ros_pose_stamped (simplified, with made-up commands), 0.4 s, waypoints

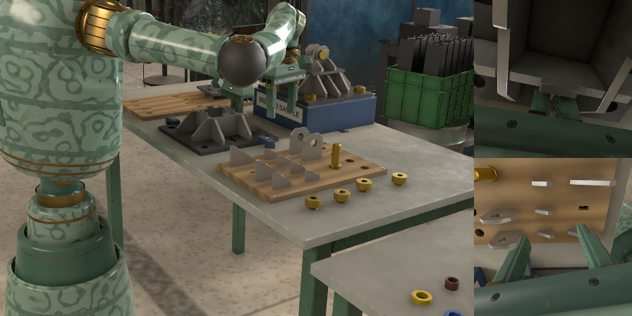R 453 -342 983, 1 0 -100, -98 -20 -1, 61. L 535 -15 853, 0 -1 -100, -1 100 -1, 8. Base. Camera -385 -1453 1376, 51 79 -35, 85 -53 2
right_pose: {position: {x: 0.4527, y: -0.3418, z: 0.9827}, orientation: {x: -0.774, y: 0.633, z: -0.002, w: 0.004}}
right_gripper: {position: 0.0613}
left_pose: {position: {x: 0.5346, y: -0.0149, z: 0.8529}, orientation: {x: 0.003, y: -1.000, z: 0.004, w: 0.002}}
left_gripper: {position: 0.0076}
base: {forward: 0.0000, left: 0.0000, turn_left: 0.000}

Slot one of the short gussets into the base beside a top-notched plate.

right_pose: {position: {x: 0.4528, y: -0.3417, z: 0.9827}, orientation: {x: -0.774, y: 0.633, z: -0.002, w: 0.003}}
left_pose: {position: {x: 0.5351, y: -0.0150, z: 0.8531}, orientation: {x: 0.003, y: -1.000, z: 0.004, w: 0.002}}
left_gripper: {position: 0.0196}
base: {forward: 0.0001, left: 0.0001, turn_left: 0.000}
